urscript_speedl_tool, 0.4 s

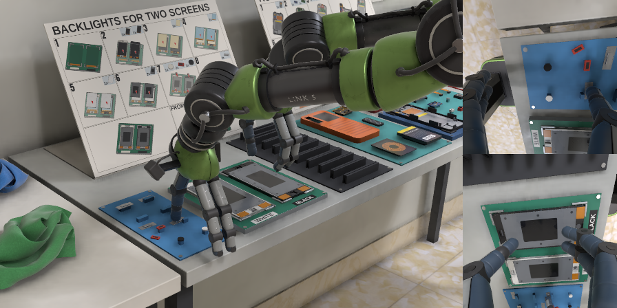R 78 502 1177, 0 100 0, 68 0 -73, 59, tips 0 -39 146, 12 38 146, -12 37 147. L -37 539 967, 6 99 -8, -54 10 83, 126, tips 0 75 145, 12 -74 147, -12 -74 147. Base. Camera 1366, 1 39 92, 100 -3 0

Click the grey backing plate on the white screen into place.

speedl(in_tool([0.000, 0.000, 0.000, 0.00, 0.00, 0.00]), a=5) # right
rq_move(134) # right
set_thumb([0.000, 0.000, 0.000]) # right
set_index([0.000, 0.000, 0.000]) # right
set_middle([0.000, 0.000, 0.000]) # right
speedl(in_tool([0.026, 0.042, -0.002, 0.00, 0.00, 0.00]), a=5) # left
rq_move(0) # left
set_thumb([0.000, 0.000, 0.000]) # left
set_index([0.000, 0.000, 0.000]) # left
set_middle([0.000, 0.000, 0.000]) # left
set_base([0.000, 0.000, 0.000])
